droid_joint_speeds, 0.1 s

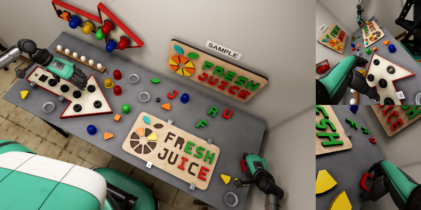R joints 17 83 -34 86 99 -30 -38, 476 -512 18, 8 -15 -99, 91 41 1, 45, tips 15 6 124, 15 88 126, 6 44 74, -10 41 66, -21 39 60. L joints 45 81 -43 98 118 -74 -71, 423 346 147, 1 -1 -100, -17 99 -1, 96, tips 15 12 123, 21 -106 124, 4 -106 125, -13 -107 122, -28 -104 102. Torso joints 286. Base. Camera 158 -150 960, 39 12 -91, 43 -90 7

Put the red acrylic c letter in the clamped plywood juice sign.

[0.00, 0.00, 0.00, 0.00, 0.00, 0.00, 0.00, 0.59, 0.000, 0.044, 0.000, 0.000, -0.042, 0.000, 0.000, 0.000, 0.000, 0.000, 0.000, 0.000, 0.000, 0.000, 0.000, 0.00, 0.00, 0.00, 0.00, 0.00, 0.00, 0.00, 0.00, 0.000, 0.000, 0.000, 0.000, 0.000, 0.000, 0.000, 0.000, 0.000, 0.000, 0.000, 0.000, 0.000, 0.000, 0.000, 0.000, 0.000, 0.000, 0.00]
